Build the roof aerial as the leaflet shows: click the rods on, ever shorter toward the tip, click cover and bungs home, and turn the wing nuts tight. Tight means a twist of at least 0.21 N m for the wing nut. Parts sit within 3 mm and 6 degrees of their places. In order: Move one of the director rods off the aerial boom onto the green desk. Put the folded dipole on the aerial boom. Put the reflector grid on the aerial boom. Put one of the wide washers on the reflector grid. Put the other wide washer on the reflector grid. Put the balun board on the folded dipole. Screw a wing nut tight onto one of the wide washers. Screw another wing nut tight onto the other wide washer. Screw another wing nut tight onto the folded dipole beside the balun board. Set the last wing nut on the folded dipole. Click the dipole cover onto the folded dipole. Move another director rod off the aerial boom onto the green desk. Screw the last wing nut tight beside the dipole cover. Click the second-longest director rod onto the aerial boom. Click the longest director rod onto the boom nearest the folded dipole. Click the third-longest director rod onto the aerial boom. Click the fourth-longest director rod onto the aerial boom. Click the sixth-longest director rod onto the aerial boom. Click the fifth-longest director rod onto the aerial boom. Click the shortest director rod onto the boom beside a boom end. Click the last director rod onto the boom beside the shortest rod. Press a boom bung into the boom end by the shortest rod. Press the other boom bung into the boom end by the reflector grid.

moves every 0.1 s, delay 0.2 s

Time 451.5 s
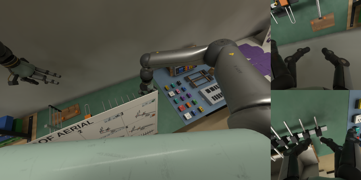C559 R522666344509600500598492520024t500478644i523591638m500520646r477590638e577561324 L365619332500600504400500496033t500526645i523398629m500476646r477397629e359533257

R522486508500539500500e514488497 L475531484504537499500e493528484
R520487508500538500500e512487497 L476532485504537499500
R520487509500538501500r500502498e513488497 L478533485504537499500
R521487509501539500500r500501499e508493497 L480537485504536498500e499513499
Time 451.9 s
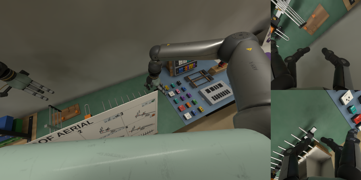C559 R532659348506600496593493464026t500477645i523593637m500521646r477601631e586555322 L353632327504599510412499547033t500526645i523398629m500476646r477397629e355543248

R521487508501539500500e514490495 L483543482504534498500
R521488507501539501500e516491493 L488554479503531498500
R520487507501538501500 L496555481502524498500
R520487507500538500500 L505554483502520499500
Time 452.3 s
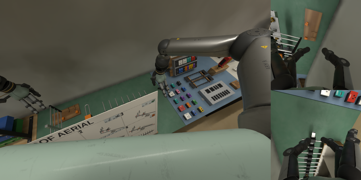C559 R540654352503600494557494418027t500477645i523593637m500521646r477602629e593551319 L344649320513599511447498585033t500526645i523398629m500476646r477397629e355550246

R521488507500538500500e512491494 L511554482502518499500
R520488507501538500500e510490494 L514552483501514499500e505521514
R520486508501539499500e511495493 L514551484501510500500e506524512
R520488507500539499500e510498494 L511545485501505500500
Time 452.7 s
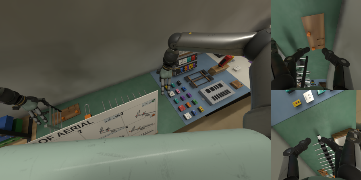C559 R548649356499600495504495400027t500477645i523593637m500521646r477602629e600548316 L345674313519598508477497597033t500526645i523398629m500475646r477397629e356556251

R520485508500539500500e508490494 L508534489501502500500
R520488507500539500500e508493494 L506526491
R520487507501539499500e508495494 L504516494
R521487507501539499500e506492495 L502506497
